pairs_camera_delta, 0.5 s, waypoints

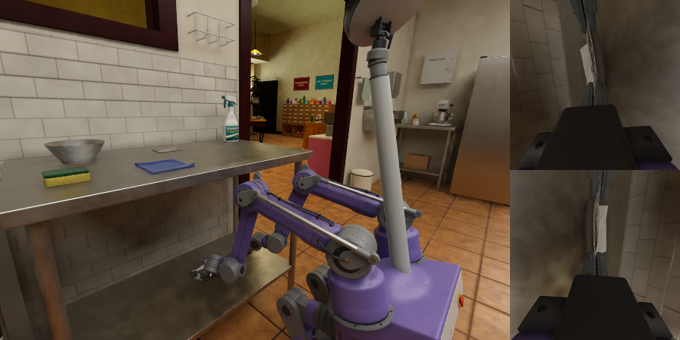R -157 471 1254, -71 54 45, -46 -84 29, 4. L -235 490 1175, -29 44 85, 46 84 -28, 5. Camera 1102, 2 -97 -25

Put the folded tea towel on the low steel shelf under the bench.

R: position x=+23 y=+53 z=-11 rotation rx=-1.3 ry=+0.4 rz=-1.6 grip=-4 | L: position x=+21 y=+53 z=-11 rotation rx=-1.7 ry=+0.4 rz=-1.5 grip=-4
